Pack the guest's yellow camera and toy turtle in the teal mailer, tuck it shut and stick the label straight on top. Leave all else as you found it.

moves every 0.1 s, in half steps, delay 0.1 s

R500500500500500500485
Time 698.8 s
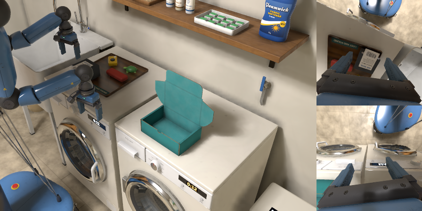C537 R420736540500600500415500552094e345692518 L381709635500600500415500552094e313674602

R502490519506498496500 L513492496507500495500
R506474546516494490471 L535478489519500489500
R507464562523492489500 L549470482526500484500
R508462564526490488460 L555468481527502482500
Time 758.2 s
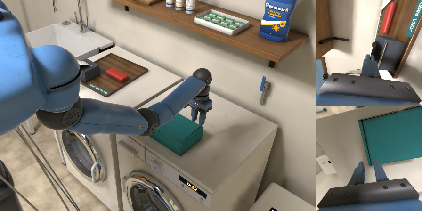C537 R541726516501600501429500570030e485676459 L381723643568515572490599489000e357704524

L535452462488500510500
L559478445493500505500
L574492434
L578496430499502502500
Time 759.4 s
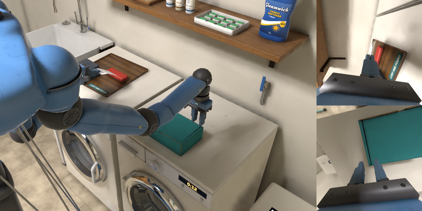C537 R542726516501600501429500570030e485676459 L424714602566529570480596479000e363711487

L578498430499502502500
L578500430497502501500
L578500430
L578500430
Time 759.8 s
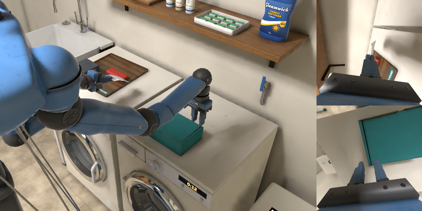C537 R541726516501600501429500570030e485676459 L442714587565531569479595478000e358710482

L578500430
L578500430
L578500430497500501500
L577500431
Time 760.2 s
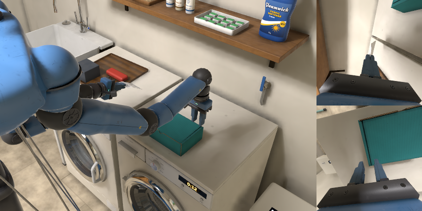C537 R541726516501600501429500570030e484676459 L459714571565531569479595477000e356710484

L577500431
L578502430499502502500
L578502430
L578502430
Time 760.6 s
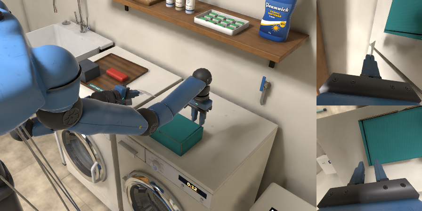C537 R541726516501600501429500570030e484676459 L476715555565532569478595477000e362711490

L580502431
L580502431
L578502430497502501500
L576504429
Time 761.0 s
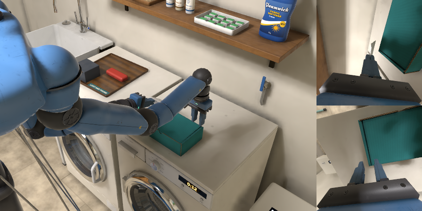C537 R541726516501600501429500570030e484676459 L494715540565532569478595476000e375710492

L575504431
L570508437499500502500
L545526455
L520542474
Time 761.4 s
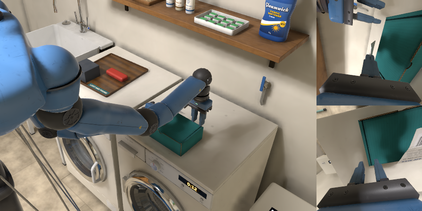C537 R542726516501600501429500570030e484676459 L510717525565534568477594476000e391707490

L499544484496502503500
L488540487493502505500
L488534489492500507500
L493528492492500507500
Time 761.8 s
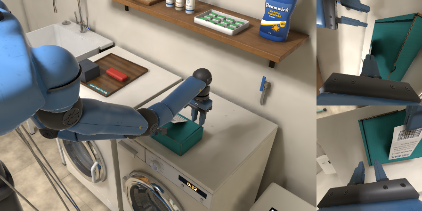C537 R541726516501600501429500570030e485676459 L509727521564539567473592472000e392706489

L496522494493500505500
L496518498496500504500
L496510498496500503500
hold
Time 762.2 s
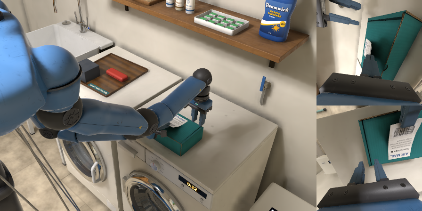C537 R542726516501600501429500570030e485676459 L508731521562543565470590469000e392706489

hold
hold
R471506530
R441514560
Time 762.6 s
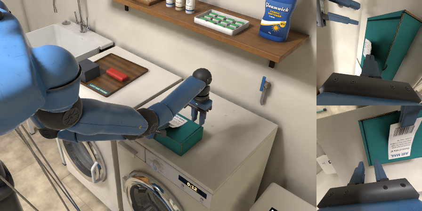C537 R539726518501600501429500570030e483676460 L508731520562543565470590468000e392706489

R428516571
R432518569
R445534555
R460548538500498500500
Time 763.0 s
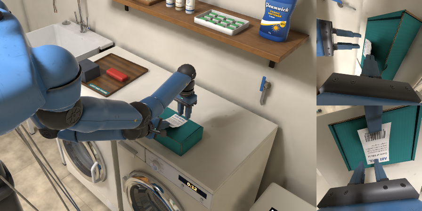C537 R526730532502600501429501570030e478674466 L508731521562543565470590468000e392706489

R479546519
R496534504 L503500499500500500519
R501518498 L502496501
R501518498 L504494502
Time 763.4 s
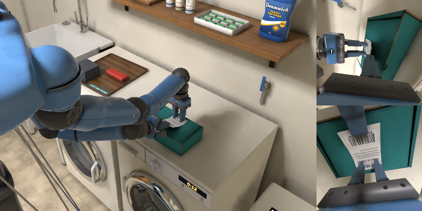C537 R522737536502600501428500569030e476672470 L508731521562543565471590468000e392706489

R501518498500500500500 L504494502
L504494502
hold
L500498500
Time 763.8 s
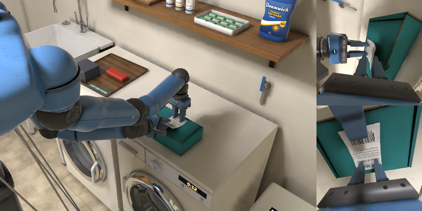C537 R522737536502600502428500569030e476673469 L508729520562543565471590468019e392706489

L493494492
L485490486
L478486478
R501514498 L470484480501502503500
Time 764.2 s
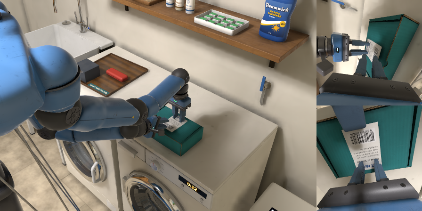C537 R522737536502600502428500569030e476673469 L506727518562543565471590468019e390707488

R498500495 L453490514504506506500
R492486489 L435500553504508511500
R475484474 L426500570505510512500
R462494460 L425494574505512512500
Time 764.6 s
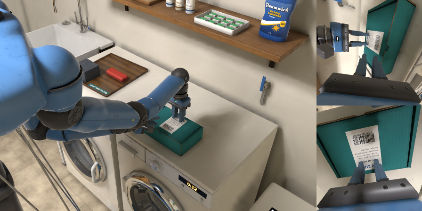C537 R521735534502600502428500569030e475675468 L494726523563546563464589472019e380709490

R468514466 L426486575507512513500
R486526484 L433476576507512513500
R498522495 L439472581507512513500
R501514498 L444474579505510512500
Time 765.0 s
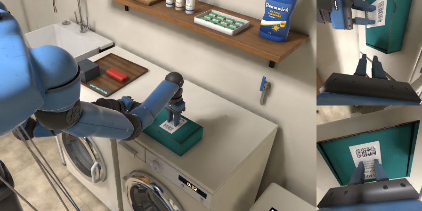C537 R516737529502600502428500569030e470684462 L478722540565549559453586480019e365711491

R498500495 L468486551503506508500
R492484489 L491496518
R476484472 L502500501502500501500
R463494459
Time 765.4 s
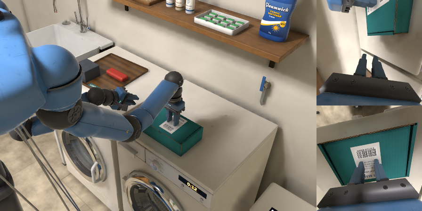C537 R514735528502600502428500569030e469685461 L472719549565551557449584483019e361711490

R470516467
R487528487
R496522498
hold
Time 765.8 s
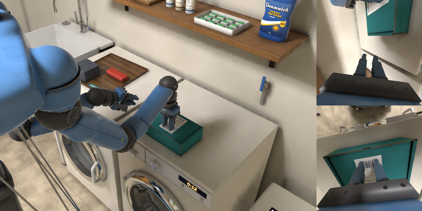C537 R509738522502600502428500569030e465691455 L472719548565550557449584484019e361711490

hold
hold
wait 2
L503502504
L504502506
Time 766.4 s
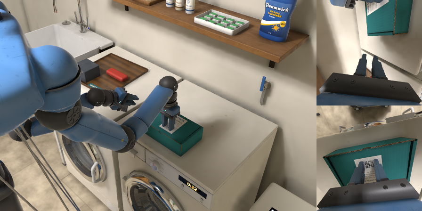C537 R509738522502600502428500569030e465691455 L472719549565550557449584484019e361711490

hold
hold
hold
R504480496500498500500 L484480510495500502523
R511448488503496499510 L466460519489500504540
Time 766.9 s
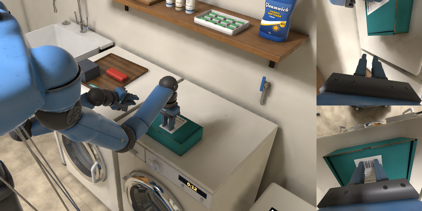C537 R509738522502600502428500569030e465691455 L472719549565550557449584484019e362711490

R524438479512490495500 L456452520487500504540
R531450466518484491518 L458454517488500505540
R535460457522482488500 L473470509494500504535
R537464458523482489520
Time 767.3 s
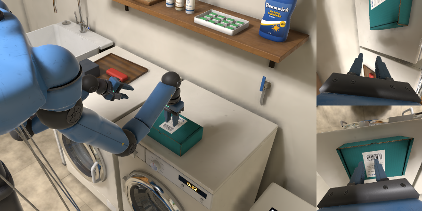C537 R515726516506599512422497562044e465696448 L463709554563557552446581476052e363711490

R538464461523480489500
R540464462522480488509
R538464461522480488500
R534466463522482488500
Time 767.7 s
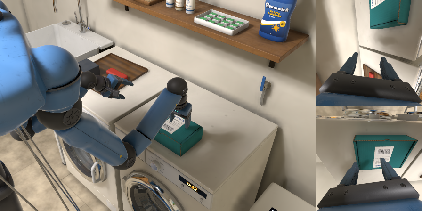C537 R522719508511595528414495551066e465699441 L463709553563558552446581476065e363711490

R518480478514490494500
R505492494
hold
hold
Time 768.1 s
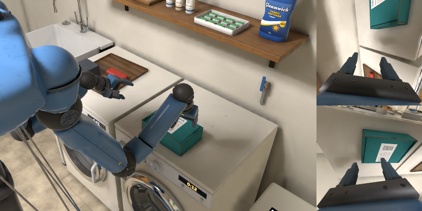C537 R527714503513591540410494543066e466700435 L463709553563558552446581476065e363711490

hold
hold
R499500497 L499498497
hold
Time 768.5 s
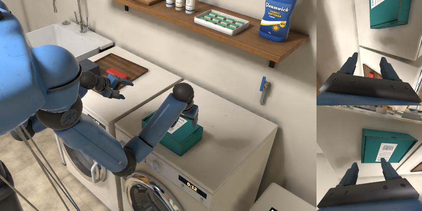C537 R527714503513591539410494543066e466700436 L463709554563558552446581476065e363711490

L498498499
hold
hold
hold
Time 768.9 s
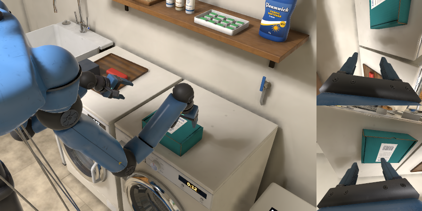C537 R527714503513591539410494543066e466700435 L463709553563558552446581476065e362711490

hold
hold
hold
hold
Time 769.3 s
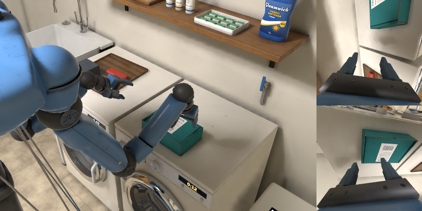C537 R527714503513591539410494543066e466700435 L463709553563558552446581476065e362711490

hold
hold
hold
hold
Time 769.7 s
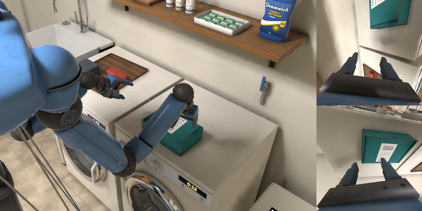C537 R527714503513591539410494543066e466700435 L463709553563558552446581476065e362711490

done
